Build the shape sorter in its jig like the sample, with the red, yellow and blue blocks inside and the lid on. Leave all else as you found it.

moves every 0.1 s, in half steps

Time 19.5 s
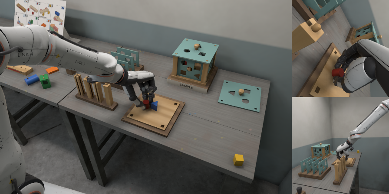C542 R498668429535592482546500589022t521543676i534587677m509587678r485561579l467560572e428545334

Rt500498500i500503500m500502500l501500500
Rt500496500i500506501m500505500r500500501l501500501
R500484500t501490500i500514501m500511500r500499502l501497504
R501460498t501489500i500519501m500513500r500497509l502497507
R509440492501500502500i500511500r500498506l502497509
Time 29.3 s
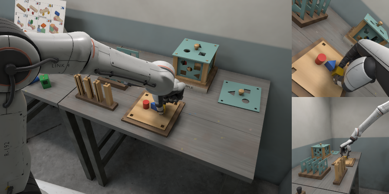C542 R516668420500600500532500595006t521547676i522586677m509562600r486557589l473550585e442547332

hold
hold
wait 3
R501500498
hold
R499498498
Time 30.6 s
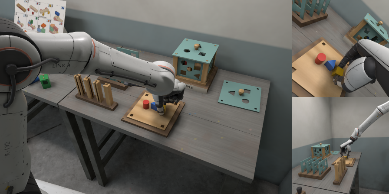C542 R516668420500600500532500595009t521545676i523587678m509562600r486557589l472550585e442547333

R499500498t500499500i499502500r500499500l501500500
Rt500499500r500500501l501500500
R500494500t500498500i500502500
R498472499t500490500i500510500m499500502r500500502l500502500
R494446500t500488500i500513500m499500503r500500503l500503499
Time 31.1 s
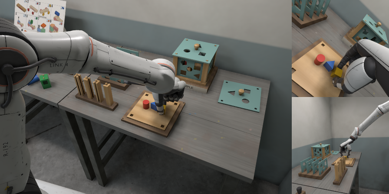C542 R516664419500600500532500595020t521538676i522595678m508562601r486557591l471551585e441547332

R472430504500502500500i499509500m500500503l499503499
R445428511500504500500t500497500m500500503r500500502l500503499
R417442520499508502500i499500500m501500503l500502500
R404458525498508501500
R397466527498508501500m500500501l500501501
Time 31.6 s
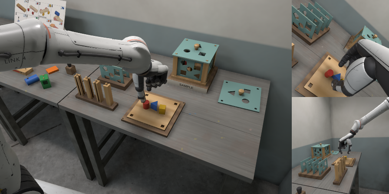C542 R497649425501600500538500593028t521532676i522602678m509562605r486557593l470555584e427543323

R399468527500510500500r500500501
R397468527499510502500
R399468527499508502500
R399470525499508502500
R404470525499508502500
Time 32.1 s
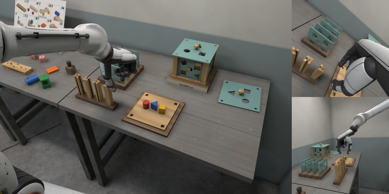C542 R469640433501600500545499589028t521532676i522601678m509562605r486557594l470555585e417542312

R424476520
R446482516
R471490508
hold
hold
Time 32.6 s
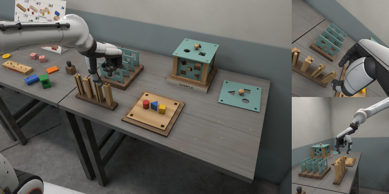C542 R459637436501600500546500589028t521532676i522601678m509562605r486557594l470555585e417542310

hold
hold
hold
R502500499
hold
hold
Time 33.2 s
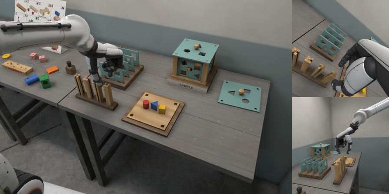C542 R459637436500600500546500589028t521532676i522601678m509562605r486557594l470555585e417542310

hold
R500518500500502500500t501504500i500495500
R500536500t501510500i500490500
R500546500t500510500i500489500
R502544501502500499500t500509500i501488500
R501542498t500508501i500495500
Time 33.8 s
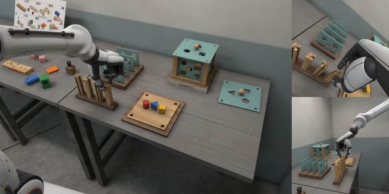C542 R459645436500600500547500588013t521542676i522591678m509562605r486557594l470555585e418542313

R501536498t500502501i500495500
R501520498t500503500i499500500
Rt501511496i502487496m500500498r499500498l500500498
Rt502525491i504474490m500500495r500500496l500500496
Rt503532487i506467486r500500496l501501496
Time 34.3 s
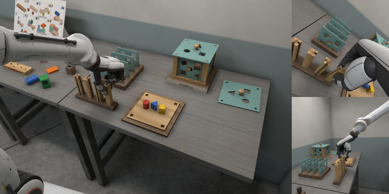C542 R459651436500600501547499588005t522547676i522585678m509562604r486557593l470555584e418542315

Rt503533486i506467485m500500496r500500497l503497500
Rl503497501
Rt503532487
Rt504532487l502498502
Rt506532488i502468486
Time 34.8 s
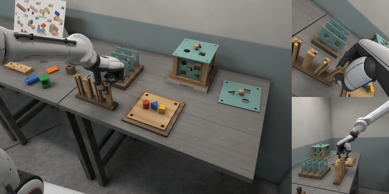C542 R459651436501600501547499588003t520549675i527584678m509562599r486557589l472552583e418542315

Rl502498503
hold
hold
hold
hold
R503474497
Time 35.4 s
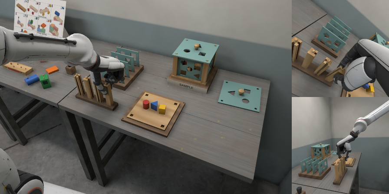C542 R459651436500600501547499588004t521548676i522584677m509562599r486557589l473550585e418542315

R512450493
R541450472
R571468454499500502500
R589484442
R594496441
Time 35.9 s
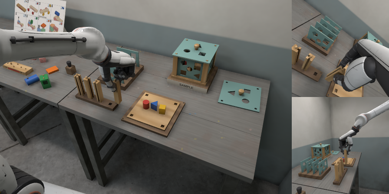C542 R473642427500600501547499588004t521548676i522584677m509562599r486557589l473550585e416542309

R594504439
R592506441
R592508441
R594510441
R592514441
